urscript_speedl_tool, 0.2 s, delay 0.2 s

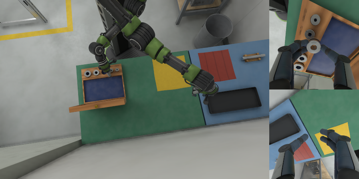R 389 868 148, 6 100 -7, -98 7 19, 32, tips 0 -25 146, 12 24 147, -12 24 147. L -191 1033 343, 1 100 0, 41 0 -91, 30, tips 0 24 145, 12 -23 146, -12 -23 146. Base. Camera 1111, 0 98 20, 100 0 0

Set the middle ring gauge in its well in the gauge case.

speedl(in_tool([0.000, 0.000, 0.000, 0.00, 0.00, 0.00]), a=5) # right
rq_move(190) # right
set_thumb([0.000, 0.000, 0.000]) # right
set_index([0.000, 0.000, 0.000]) # right
set_middle([0.000, 0.000, 0.000]) # right
speedl(in_tool([-0.007, -0.003, 0.031, 0.00, 0.00, 0.03]), a=5) # left
rq_move(224) # left
set_thumb([0.000, 0.000, 0.000]) # left
set_index([0.000, 0.000, 0.000]) # left
set_middle([0.000, 0.000, 0.000]) # left
set_base([0.000, 0.000, 0.00])
